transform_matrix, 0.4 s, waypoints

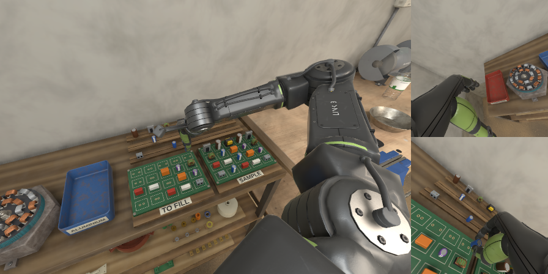R 466 -302 78, 0 -1 -100, 95 -31 0, 3, tips 15 33 124, 16 58 125, 6 44 64, -10 41 57, -22 41 51. L 462 371 330, 0 0 -100, -100 0 0, 96, tips 15 12 123, 21 -106 124, 4 -106 125, -13 -107 122, -28 -104 102. Base. Head -42 43. Camera 84 -55 544, 54 -48 -69, -66 -75 0
right matrix: 0.315 0.949 0.002 0.466 0.949 -0.315 -0.009 -0.302 -0.008 0.004 -1.000 0.078; gripper: 0.003; thumb: 0.015 0.033 0.124; index: 0.016 0.058 0.125; middle: 0.006 0.044 0.064; ring: -0.010 0.041 0.057; little: -0.022 0.041 0.051
left matrix: 0.000 -1.000 -0.002 0.462 -1.000 0.000 -0.001 0.371 0.001 0.002 -1.000 0.330; gripper: 0.096; thumb: 0.015 0.012 0.123; index: 0.021 -0.106 0.124; middle: 0.004 -0.106 0.125; ring: -0.013 -0.107 0.122; little: -0.028 -0.104 0.102
base: 0.000 0.000 0.000
head: -0.725 0.756

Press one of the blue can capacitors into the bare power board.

right matrix: 0.315 0.949 0.002 0.434 0.949 -0.315 -0.009 -0.218 -0.008 0.004 -1.000 0.070; gripper: 0.000; thumb: 0.017 0.047 0.119; index: 0.018 0.044 0.120; ring: -0.010 0.043 0.056; little: -0.021 0.041 0.051
left matrix: 0.000 -1.000 -0.001 0.462 -1.000 0.000 -0.001 0.371 0.001 0.001 -1.000 0.329
base: -0.001 0.000 0.000
